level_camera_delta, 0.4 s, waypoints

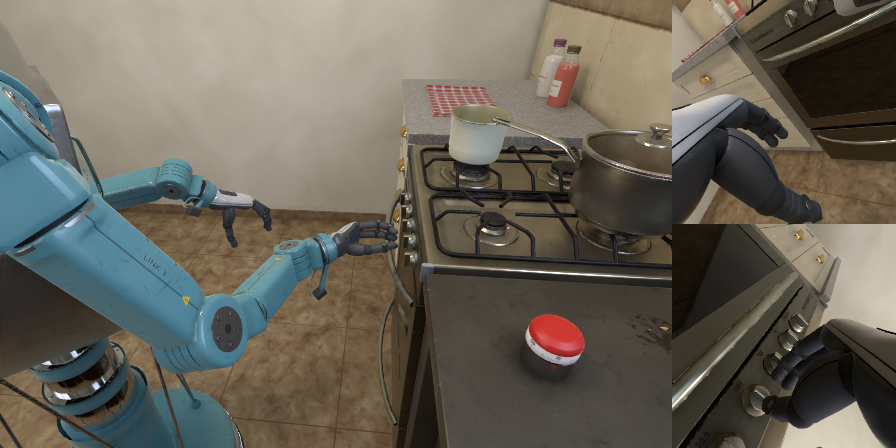R 111 502 657, 99 0 -12, 12 0 99, 18, tips 15 30 124, 21 63 125, 4 63 125. L -223 556 762, 20 98 -6, -82 14 -56, 77, tips 15 -1 125, 21 -93 126, 4 -93 125. Camera 1338, -1 57 82, 100 2 0

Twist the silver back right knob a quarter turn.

R525500497500500500501t500500500i500500500m500500500 L500500500t500500500i500500500m500499500
